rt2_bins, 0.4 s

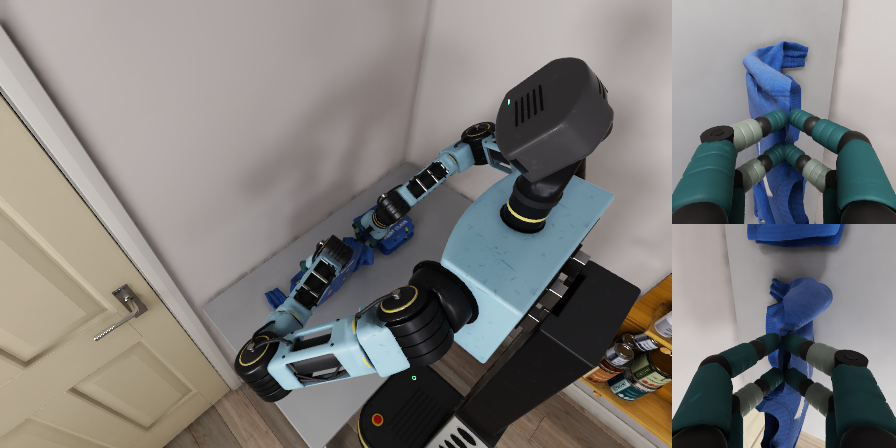R 442 -70 245, 43 0 -91, -90 -3 -43, 0, tips 19 -10 129, 19 6 128, -19 7 128, -19 -8 129. L 443 141 244, 43 1 -90, 90 -2 43, 0, tips 19 11 129, 19 -4 126, -19 -5 128, -19 5 128. Base. Camera -25 480 1146, 48 -44 -76, -69 -72 -2

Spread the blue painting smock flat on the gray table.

0 92 128 94 126 129 132 255 128 128 128 128 128 128 128 128 128 128 128 128 92 129 93 129 127 124 255 128 128 128 128 128 128 128 128 128 128 128 128 128 128 128
